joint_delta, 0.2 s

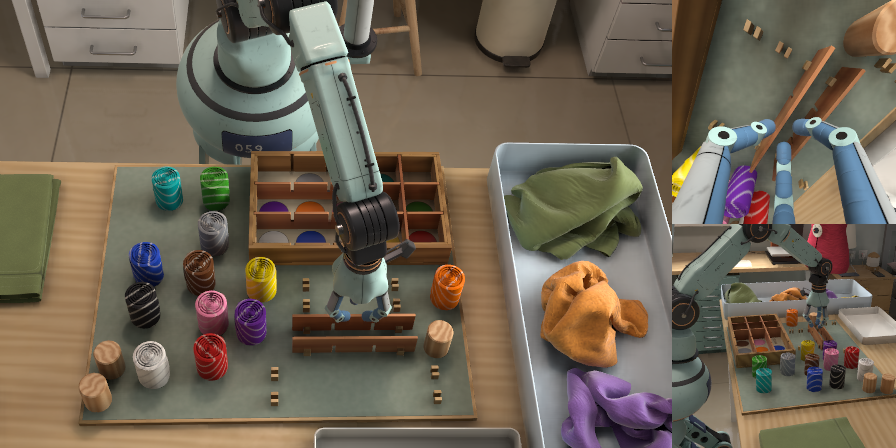R joints -16 33 85 -3 53 20, 523 157 906, 0 0 -100, 100 -4 0, 24, tips 0 -20 146, 17 10 146, -17 10 146. Torso joints 241. Base. Camera 1279 6 2206, -58 8 -81, 7 100 5

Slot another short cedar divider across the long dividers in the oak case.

R501513506499481500501t500500500i499500500m500500500
